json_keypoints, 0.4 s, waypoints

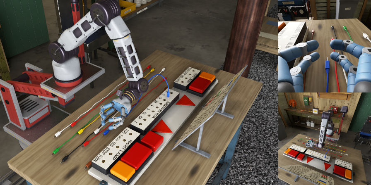R 791 -237 920, -2 -97 -26, -100 2 0, 19, tips 18 -18 131, 18 18 131, -18 20 146, -18 -20 147. Base. Camera 1449 -960 1807, -45 67 -60, 83 56 1
{"arm": {"points": [793.6, -121.2, 951.7, 810.9, -237.4, 920.5, 771.4, -236.6, 920.4], "thumb": [18.4, -17.7, 130.7], "index": [18.4, 17.7, 130.6], "middle": [-18.4, 19.9, 146.1], "ring": [-18.4, -19.7, 147.1]}, "base": [0.0, 0.0, 0.000]}

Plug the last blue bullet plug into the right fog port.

{"arm": {"points": [791.8, -114.9, 914.7, 806.7, -231.3, 882.4, 766.6, -229.5, 882.6], "thumb": [18.4, -17.8, 130.7], "index": [18.4, 17.6, 129.8], "middle": [-18.4, 19.8, 146.1], "ring": [-18.4, -19.6, 147.1]}, "base": [-0.1, 0.5, 0.000]}
